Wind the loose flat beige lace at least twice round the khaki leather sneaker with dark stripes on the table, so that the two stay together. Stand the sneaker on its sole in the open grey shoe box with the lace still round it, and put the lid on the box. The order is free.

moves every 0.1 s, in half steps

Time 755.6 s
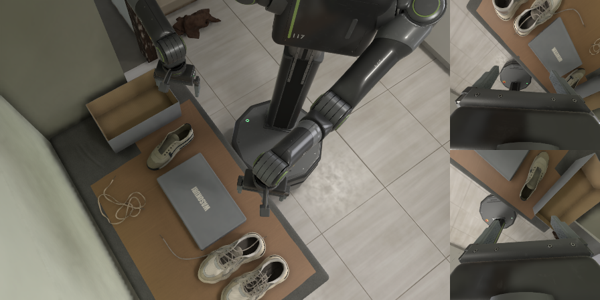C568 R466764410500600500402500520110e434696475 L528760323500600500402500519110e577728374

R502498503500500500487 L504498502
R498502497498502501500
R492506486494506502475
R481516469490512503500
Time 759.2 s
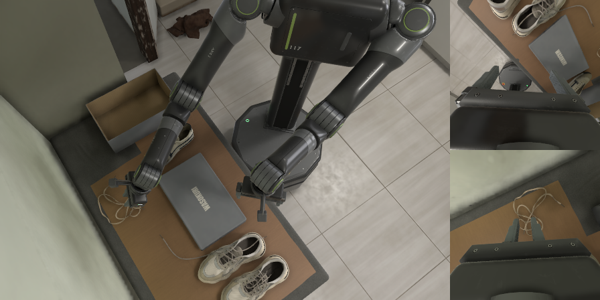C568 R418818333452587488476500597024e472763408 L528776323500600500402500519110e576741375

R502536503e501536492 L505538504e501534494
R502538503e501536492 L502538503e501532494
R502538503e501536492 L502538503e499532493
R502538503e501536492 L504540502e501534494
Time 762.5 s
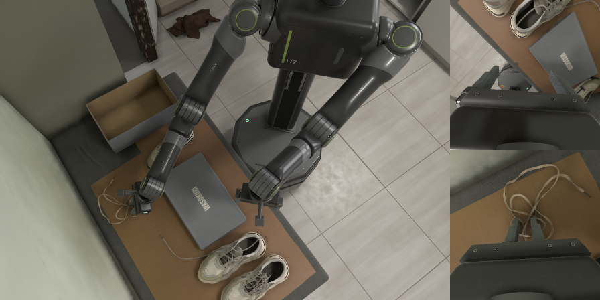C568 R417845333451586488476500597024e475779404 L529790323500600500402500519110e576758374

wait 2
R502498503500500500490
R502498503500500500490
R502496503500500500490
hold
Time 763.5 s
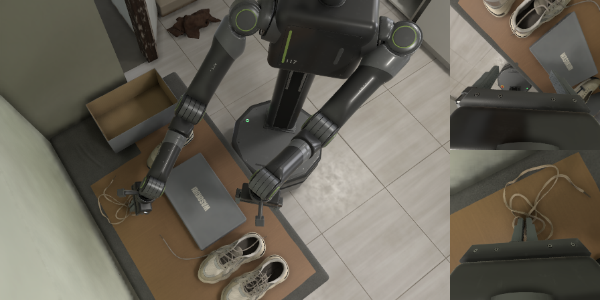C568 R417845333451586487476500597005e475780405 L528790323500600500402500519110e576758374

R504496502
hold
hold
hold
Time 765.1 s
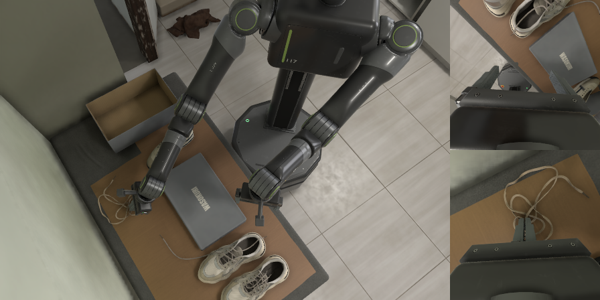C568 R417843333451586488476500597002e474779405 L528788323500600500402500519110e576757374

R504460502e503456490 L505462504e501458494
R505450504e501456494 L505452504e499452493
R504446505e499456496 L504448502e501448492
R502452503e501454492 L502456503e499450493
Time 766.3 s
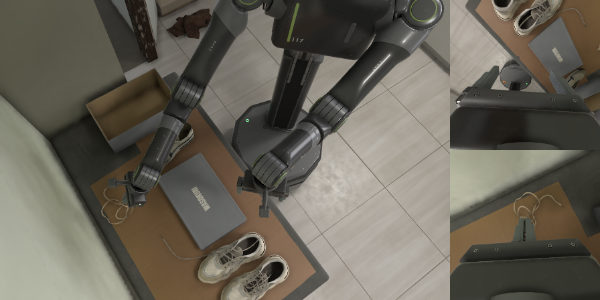C568 R417816333451586487476500597002e474753405 L528761323500600500402500519110e576731374

R502458503e501452489 L505460504e501454494
R502458503e501452489 L504462502e501454494
R504460505e503452488 L504464502e501454494
R504466505e503450485 L502468503e502456496
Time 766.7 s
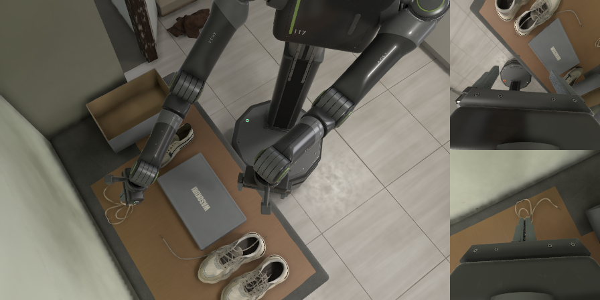C568 R417808333451586488476500597002e474744405 L528753323500600500402500519110e576722374

R505478504e505460484 L504478505e502466496
R504490502
L504498502
hold
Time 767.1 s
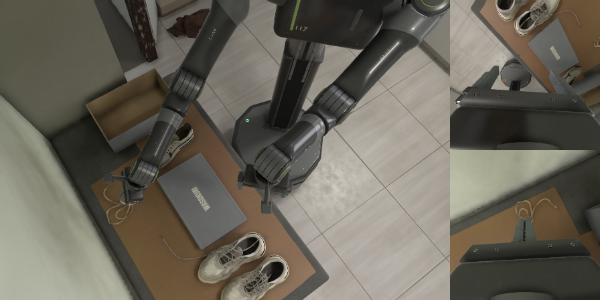C568 R417806332451586487476500597002e475740404 L528751323500600500402500519110e576719374

hold
hold
hold
hold
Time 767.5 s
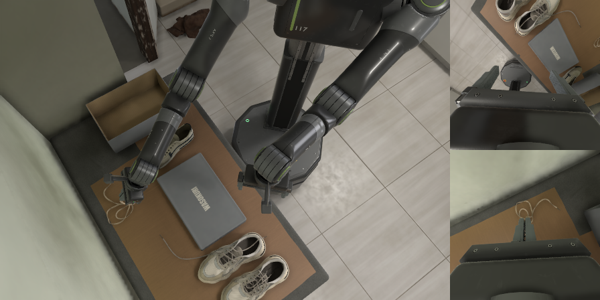C568 R417806333451586487476500597002e475740404 L528751323500600500402500519110e576719374

hold
hold
hold
hold
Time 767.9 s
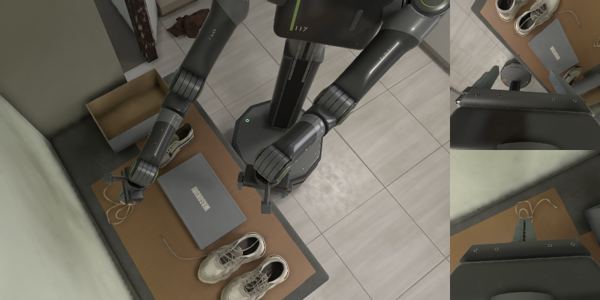C568 R417806333451586488476500597002e475740404 L528751323500600500402500519110e576719374

hold
hold
hold
hold
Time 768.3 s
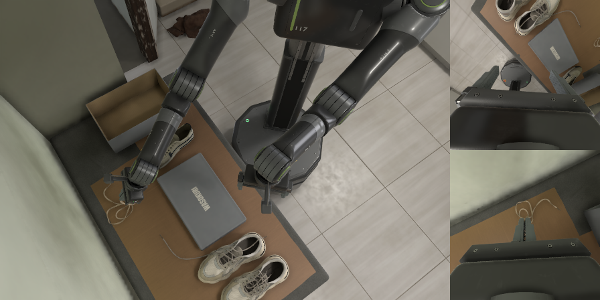C568 R417806333451586488476500597002e475740404 L528751323500600500402500519110e576719374

hold
R516490501500498500500 L505500504502498506490
R531484494 L507504502508496514479
R552476485497498500500 L508508501514494522500
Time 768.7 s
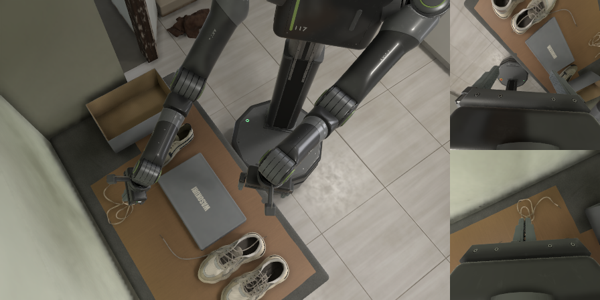C568 R421804331452587487475501597002e476742405 L528752323493600504402493517110e578721374

R571470481494496499500 L510510497519490531468
R584464478492496496500 L511512494522488538500
R588460477492498493500 L511512494523486543463
R593458476491498492500 L511512494523486546500
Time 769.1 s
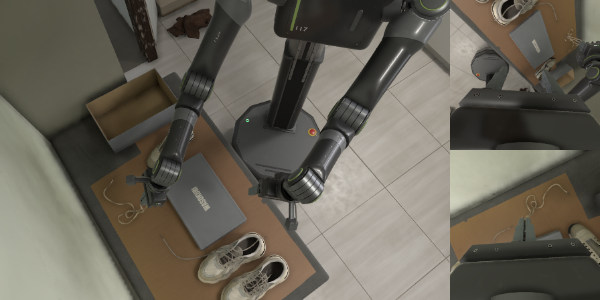C568 R439797326455587480472507596002e482748408 L530755321464591518407462504068e588727369

R592458479488496491500 L511512494521486547481
R592458482487496490500 L511510494520484545500
R594458481486496488500 L511508494520484545489
R594458481485496487500 L511506494520484545500
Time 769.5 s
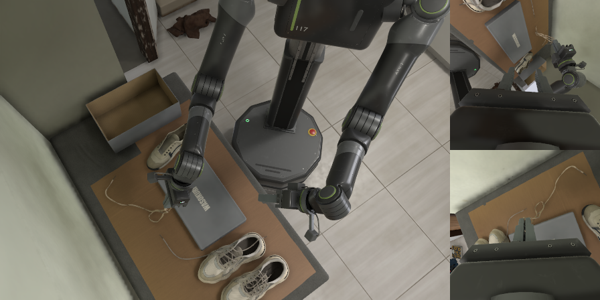C568 R460788321463588470471520594002e490752409 L532758319433570525426434486044e601736369

R594458481483496485500 L512506493519482544496
R595456479485494484500 L512504493517480545500
R597456481485494484500 L514500492517480545500
R597456481482494483500 L515500491517478545500
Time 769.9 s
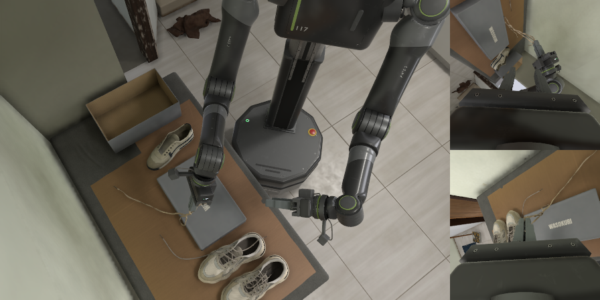C568 R480778316475587458470534589002e499755409 L535759316410540520456417467040e611744372

R597456481481492482500 L514500492517478545500
R597456481481492479500 L517498492516476543500
R595456482481492479500 L517496492516474541500
R595454482481490479500 L517498492515476539500
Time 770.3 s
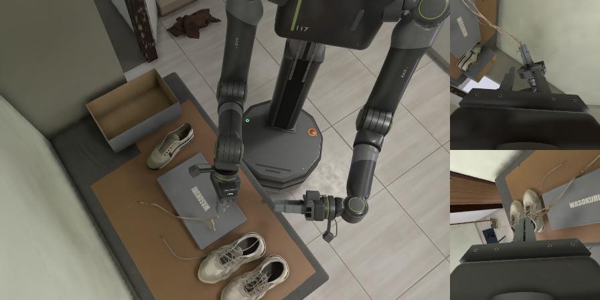C568 R502769312491583445472551581001e509757408 L538759314400507505491413451040e617752380

R595454482481490479500 L515500493511480534500
R588458483481492479500 L511500494508484524500
R579462487484492482500 L508498497507488515500
R558472493487494487500 L503496500503494508500
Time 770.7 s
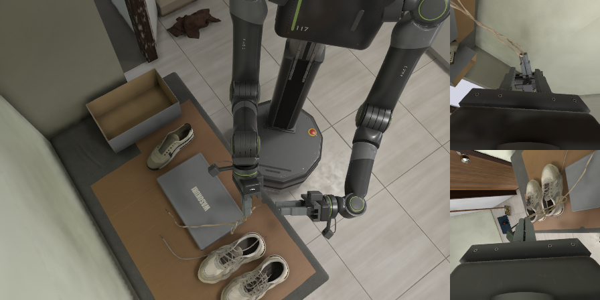C568 R520760308506575435475565572001e519757407 L540759312401491494511417446040e619756385

R536480497491496492500 L501498504
R517490499
R506496501499498498500
hold
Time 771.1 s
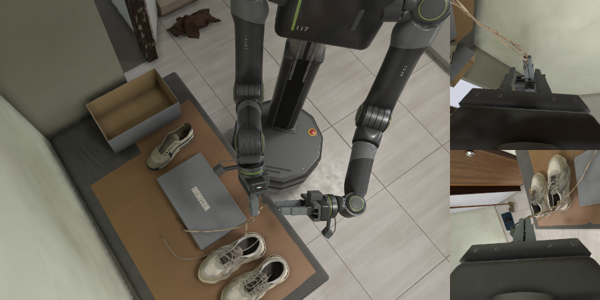C568 R523758308510573433476567570001e522757407 L540759312401490494512417446040e619756385

hold
hold
hold
R500500503 L501496504
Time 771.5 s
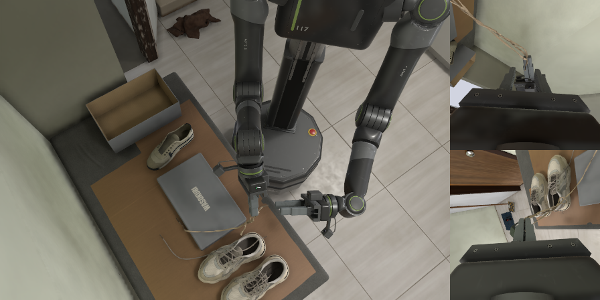C568 R523758308510573433476567570001e522757407 L540759312401490494511417446040e619756385

R497500502 L501494507
hold
hold
hold
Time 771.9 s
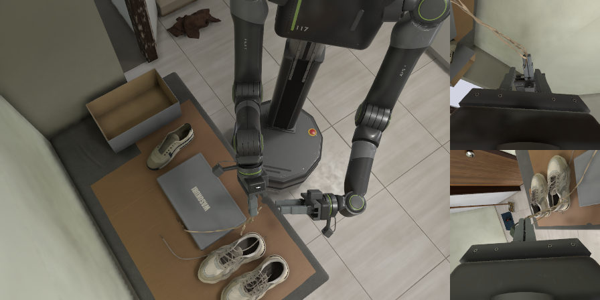C568 R523759308510573433476567570001e521757407 L540759313401490494511417446040e619756386

hold
hold
hold
hold
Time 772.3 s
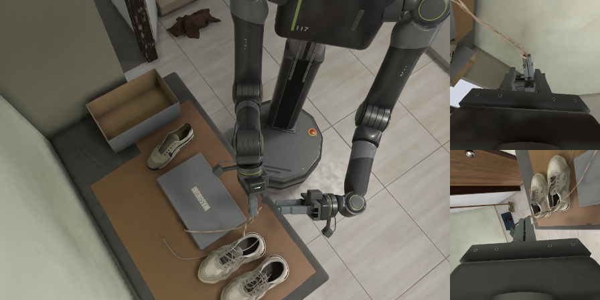C568 R523759308510573433476567570001e521757407 L540758313401490494511417446040e619756386

hold
hold
hold
hold
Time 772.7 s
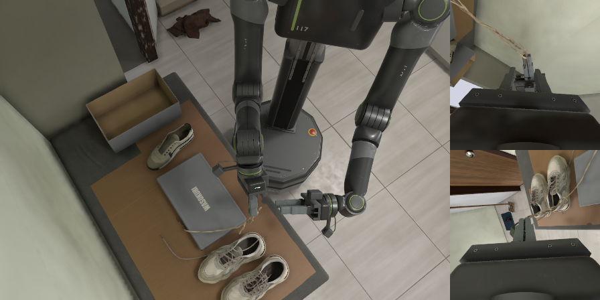C568 R523759308510573433476567570001e521757407 L540758313401490494511417446040e619756386

hold
hold
hold
hold
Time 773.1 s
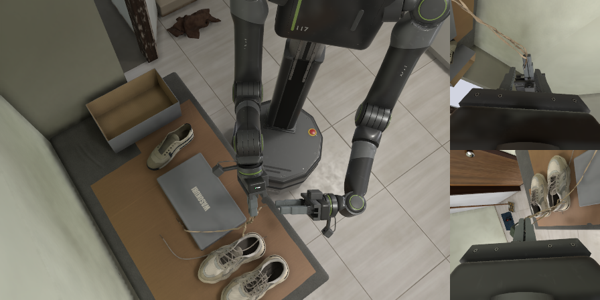C568 R523759308510573433476567570001e521757407 L540758313401490494511417446040e619756386

hold
hold
hold
hold
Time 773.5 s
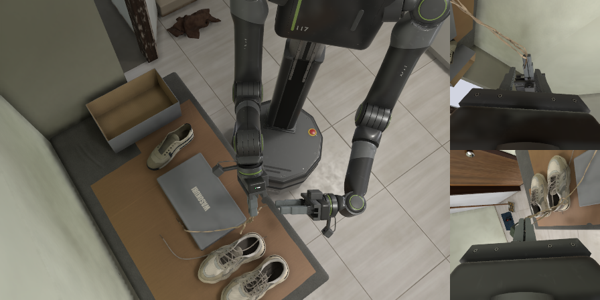C568 R523759308510573433476567570001e521757407 L540758313401490494511417446040e619756386

hold
hold
hold
hold
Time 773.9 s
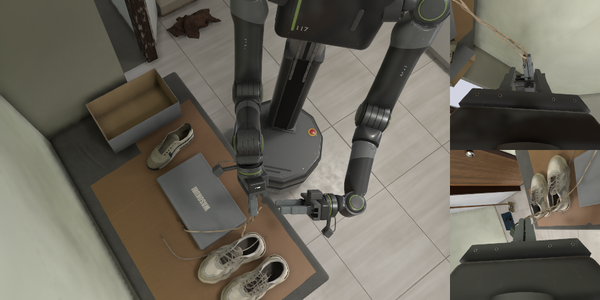C568 R523759308510573433476567570001e521757407 L540758313401490494511417446040e619756386

hold
hold
hold
hold
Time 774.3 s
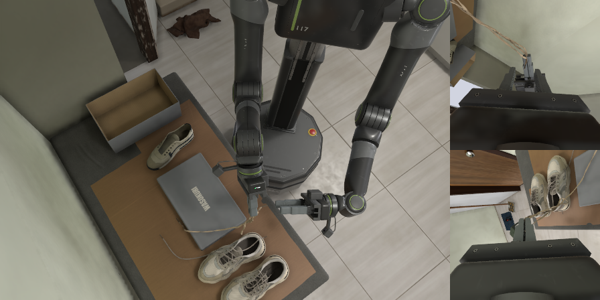C568 R523759308510573433476567570001e521757407 L540758313401490494511417446040e619756386

hold
hold
hold
hold
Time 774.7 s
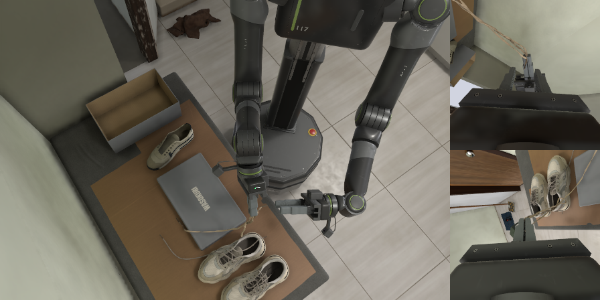C568 R523759308510573433476567570001e521757407 L540758313401490494511417446040e619756386

hold
L498498504500500500493
L487496503
L474494502500500503489
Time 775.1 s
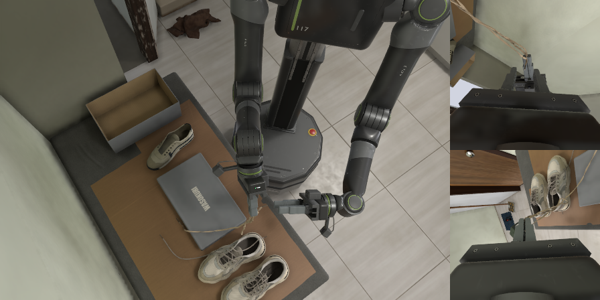C568 R523759308510573433476567570001e521757407 L538758313401490494512417446029e618756385

L463492501
L456492501500498500497
L458492502
L466494501500500500480
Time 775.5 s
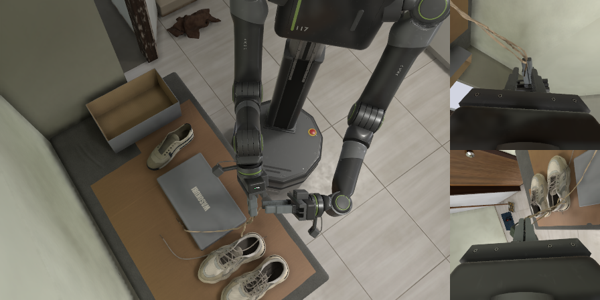C568 R522759308510573433476567570001e521757407 L529757312401489493513417446020e612754384

L476494501
L484496502
L492498503
hold
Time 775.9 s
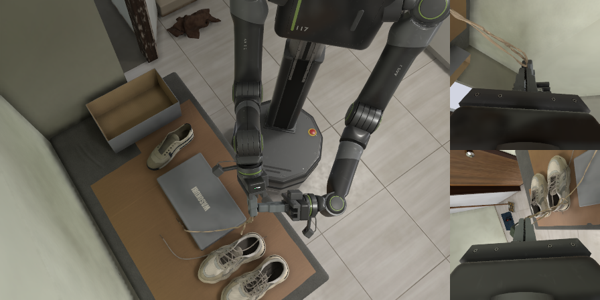C568 R523759308510573433476567570001e521757407 L526757312401489493513417446003e609752383

hold
L502498503500500500495
hold
hold
